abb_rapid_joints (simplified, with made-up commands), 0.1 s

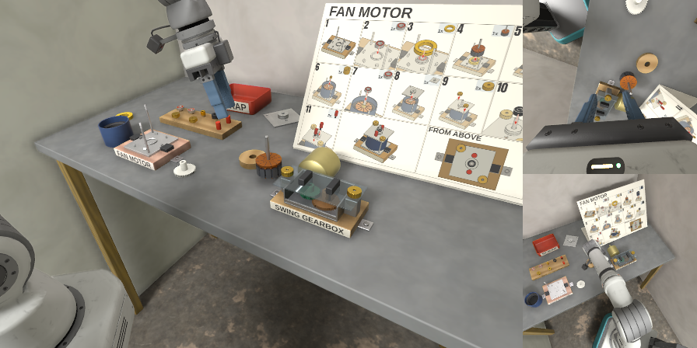R joints 44 6 111 -16 61 68, 338 -345 205, -12 -22 -97, 96 -27 -6, 47. Torso joints 498. Base. Camera -285 -359 461, 82 -6 -56, -12 -99 -8
MoveAbsJ [44.2,5.6,110.6,-15.9,60.9,68.4], v10, fine, tool0;
g_MoveTo 46.6;
Set_torso [497.6];
Set_base [0.0,0.0,0.0];

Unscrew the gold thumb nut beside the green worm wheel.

MoveAbsJ [52.0,8.0,105.6,-3.9,65.5,76.9], v500, fine, tool0;
Set_base [-0.1,0.0,0.0];
